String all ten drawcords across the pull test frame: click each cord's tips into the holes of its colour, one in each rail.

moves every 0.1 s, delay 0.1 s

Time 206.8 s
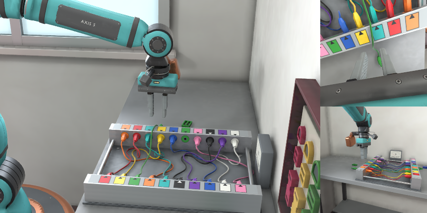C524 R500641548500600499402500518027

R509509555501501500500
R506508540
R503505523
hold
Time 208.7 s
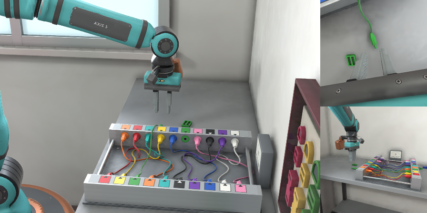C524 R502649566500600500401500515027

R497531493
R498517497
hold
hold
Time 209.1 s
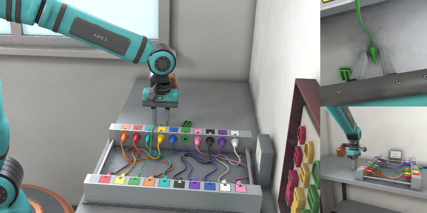C524 R501661563500600500400500509027

R499499500500500500473
hold
hold
hold
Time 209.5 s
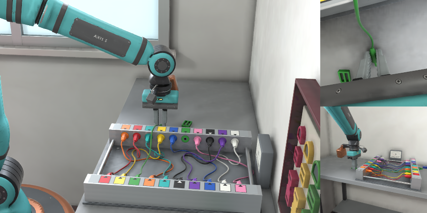C524 R501662563500600500400500509013

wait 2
R500489500
R500477499
R500457497
R502443491
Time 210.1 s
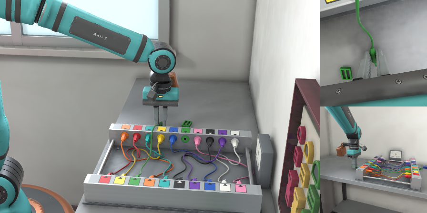C524 R501658563500600500400500509012

R507442476
R514451459
R520470443
R523485434499501500500
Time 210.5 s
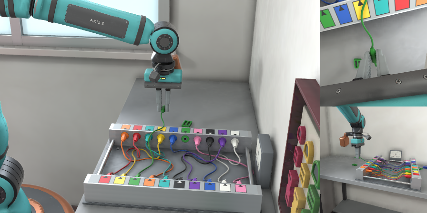C524 R504641555500600501400500509012

R524494429499501500500
R525499428
R524507430
R523516437499501500500
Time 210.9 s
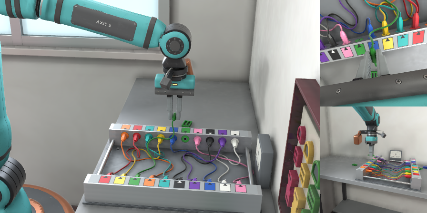C524 R512638533500600501400500510012

R517530456
R511539476
R505536495
R501525506
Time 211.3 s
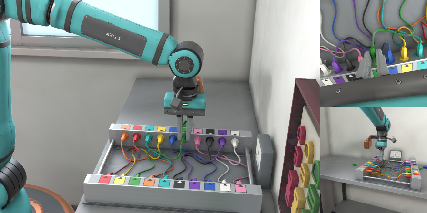C524 R518648519500600500401500510012

R500512508
hold
hold
hold
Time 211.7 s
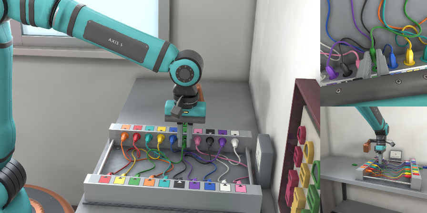C524 R518653521500600500401500510012

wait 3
R499499501
hold
hold
R500499502
R500499504
R500499506
R500499507
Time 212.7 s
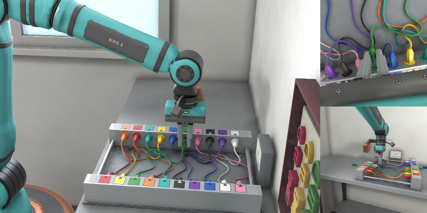C524 R518653521500600500401500510012

R500499508
R500499508
R500499508
R500499508
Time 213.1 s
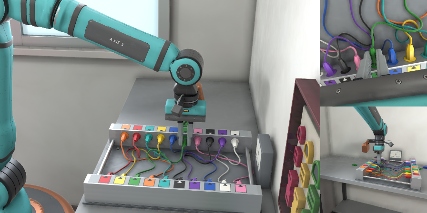C524 R519653524500600500401500510012

R500499508
R500499509
R500499510
R500499510
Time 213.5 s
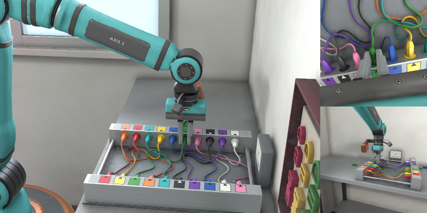C524 R519653525500600499401500510012

R499499501500500500500
R499499500
R499499500501500500500
hold
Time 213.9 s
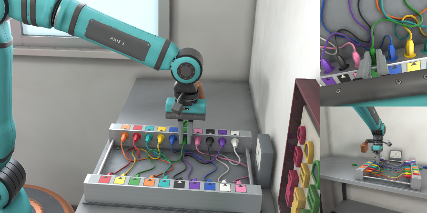C524 R519653526500600499401500510012

hold
hold
R499499501500500500500
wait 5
R499499500
hold
R499499500500500500512
hold
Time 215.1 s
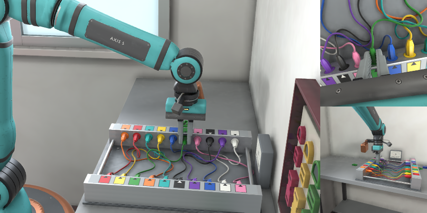C524 R519653526500600499401500510012

hold
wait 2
R499494500
R499486500501500500508
R499471498
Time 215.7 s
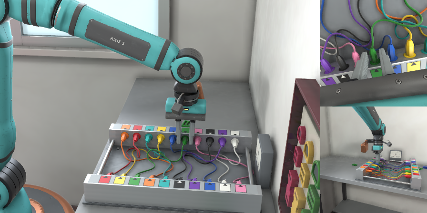C524 R519653526500600499401500510024

R499455495501500499524
R498444491
R497438486500500500515
R497438481
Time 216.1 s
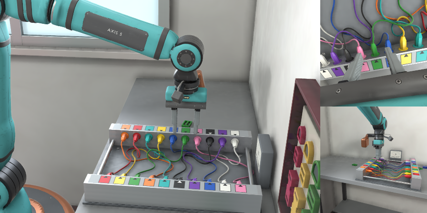C524 R519641524500600500401500510048

R497439477500500500507
R497448478
R497459482
R497474488
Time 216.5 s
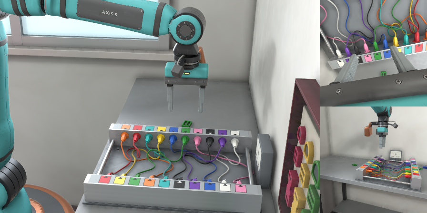C524 R518622518501600501401500510070

R498486494
hold
hold
hold
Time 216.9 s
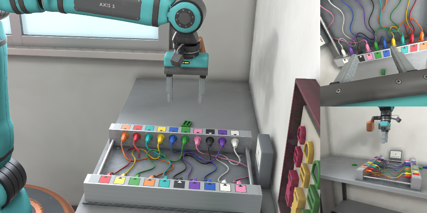C524 R518615515500600501401500510070

R499499500
hold
hold
hold
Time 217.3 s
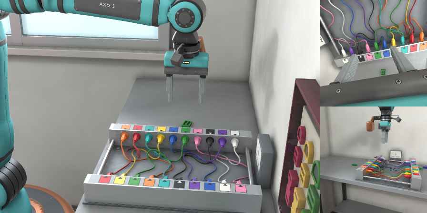C524 R518615515500600500401500510070

hold
hold
hold
hold
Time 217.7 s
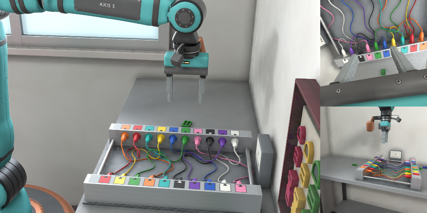C524 R518615515500600500401500510070

done
